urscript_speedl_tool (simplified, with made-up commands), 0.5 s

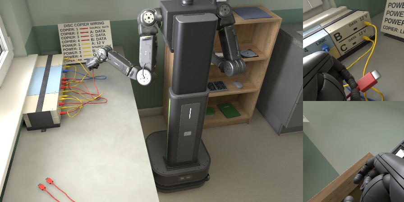R 237 846 1722, -43 49 76, -47 -84 28, 13, tips 14 21 90, 14 57 91, 6 37 62, -9 34 55, -18 32 51. L -369 900 1487, -5 94 35, 100 5 0, 0, tips 14 -31 91, 16 -44 93, 5 -37 53, -9 -36 47, -18 -35 43. Base. Camera 1783, 0 62 79, 100 -1 0

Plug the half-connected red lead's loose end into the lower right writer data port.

right: speedl(in_tool([0.000, 0.000, 0.001, 0.00, 0.00, 0.00]), a=5)
right: rq_move(213)
right: set_thumb([0.000, 0.000, 0.000])
right: set_index([0.000, 0.000, 0.000])
right: set_middle([0.000, 0.000, 0.000])
right: set_ring([0.000, 0.000, 0.000])
right: set_little([0.000, 0.000, 0.000])
left: speedl(in_tool([0.024, -0.061, 0.028, 0.27, -0.01, -0.65]), a=5)
left: rq_move(255)
left: set_thumb([0.000, 0.000, 0.000])
left: set_index([0.000, 0.000, 0.000])
left: set_middle([0.000, 0.000, 0.000])
left: set_ring([0.000, 0.000, 0.000])
left: set_little([0.000, 0.000, 0.000])
set_base([0.000, 0.000, 0.000])
